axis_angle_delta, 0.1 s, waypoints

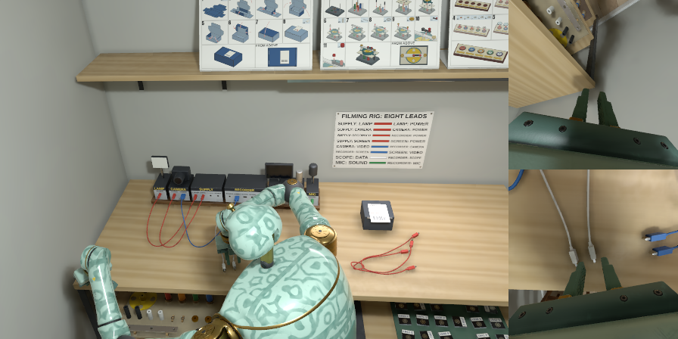R 440 -152 52, 2 -4 -100, -61 -79 2, 30. L 707 275 127, 54 0 -84, 8 99 6, 18. Base. Camera -424 633 1262, 56 -60 -57, -75 -66 -4

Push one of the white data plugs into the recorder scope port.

right position: -0.3 0.2 -2.0; rotation: -0.03 -0.15 -0.99 0.1
left position: 0.0 0.0 0.0; rotation: -0.01 1.00 -0.02 0.4
base: 0.0 0.0 0.0
